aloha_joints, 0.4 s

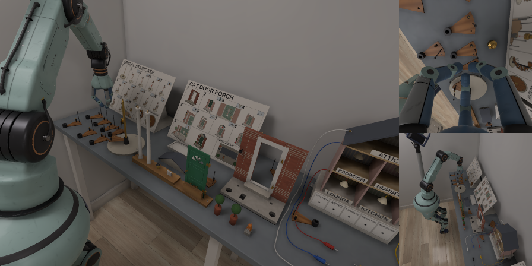R joints -38 35 88 -7 52 88, 422 341 930, 0 -2 -100, 70 -72 1, 12, tips 0 -14 146, 12 7 146, -12 7 146. Torso joints 270. Base. Camera -152 -559 1418, 73 44 -52, 57 -82 10
[-0.668, 0.610, 1.536, -0.125, 0.901, 1.542, 0.08, 0.000, -0.014, 0.146, 0.012, 0.007, 0.146, -0.012, 0.007, 0.146, 0.270, 0.000, 0.000, 0.000]

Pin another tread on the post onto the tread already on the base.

[-0.699, 0.794, 1.257, -0.113, 0.988, 1.145, 0.09, 0.000, -0.014, 0.146, 0.012, 0.007, 0.146, -0.012, 0.007, 0.146, 0.270, 0.000, 0.000, 0.000]
